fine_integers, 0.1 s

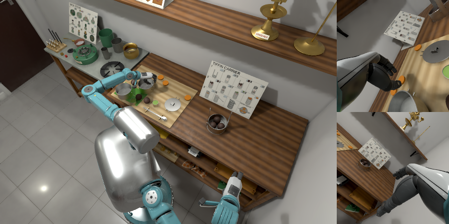R 381 -360 417, 23 13 -96, 84 48 26, 96, tips 15 -12 123, 21 106 124, 4 106 125. L 398 571 155, 32 9 -94, -94 13 -31, 26, tips 15 -26 124, 21 -67 125, 4 -67 125. Base. Camera 95 -452 1296, 21 52 -83, 90 -44 -5
38122,-36030,41749,14935,25860,3423,9600,1503,-1201,12308,2120,10563,12425,406,10632,12533,39848,57128,15500,-18769,21125,-2132,2645,1503,-2571,12443,2086,-6708,12529,400,-6723,12516,0,0,0

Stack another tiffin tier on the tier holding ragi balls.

38115,-36034,41738,14938,25859,3416,9600,1500,-1198,12309,2123,10560,12426,403,10630,12534,35851,60630,13583,-19414,20898,-2795,2613,1490,-2591,12437,2089,-6771,12531,396,-6713,12518,21,14,-1
